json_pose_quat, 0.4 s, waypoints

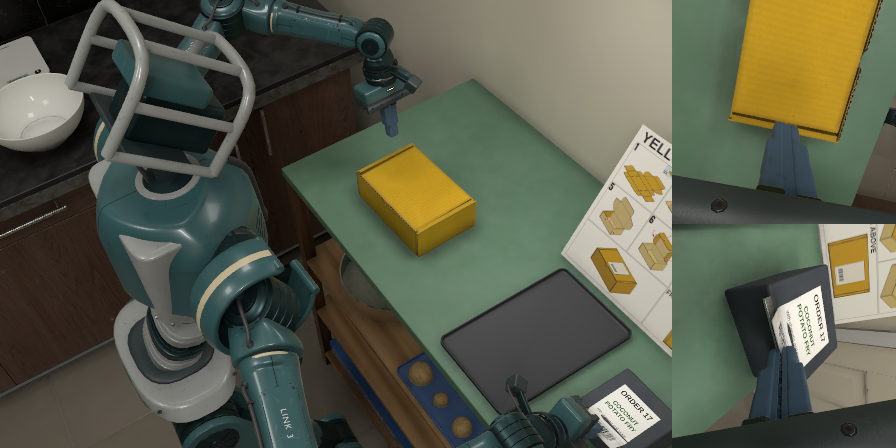R 410 -562 99, 76 -2 -65, 65 0 76, 0. L 515 135 164, 1 -17 -98, -100 -1 -1, 0. Base. Camera -127 -897 1243, 29 61 -74, 85 -52 -10
{"right": {"position": [0.410, -0.562, 0.099], "rotation": [0.304, 0.646, 0.637, 0.291], "gripper": 0.000}, "left": {"position": [0.515, 0.135, 0.164], "rotation": [0.059, 0.708, -0.701, 0.065], "gripper": 0.000}, "base": [0.000, 0.000, 0.000]}

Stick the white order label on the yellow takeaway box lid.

{"right": {"position": [0.413, -0.562, 0.100], "rotation": [0.301, 0.647, 0.638, 0.289]}, "left": {"position": [0.516, 0.135, 0.163], "gripper": 0.001}}
